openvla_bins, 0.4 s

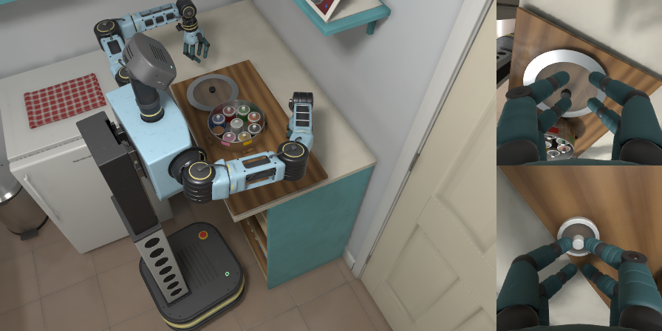R 196 -109 1661, 5 49 87, -100 -4 8, 11, tips 19 -14 130, 19 12 130, -19 10 129, -19 -11 129. L -209 -458 1800, 12 63 76, 65 -63 42, 21, tips 18 18 131, 19 -19 131, -19 -18 131, -19 18 131. Base. Camera 1337, -4 -58 -81

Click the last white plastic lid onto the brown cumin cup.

89 95 94 129 134 137 0 128 129 128 128 127 128 128 127 128 128 129 128 128 128 128 128 128 128 49 128 128 128 128 128 128 128 128 128 128 128 128 128 128 128
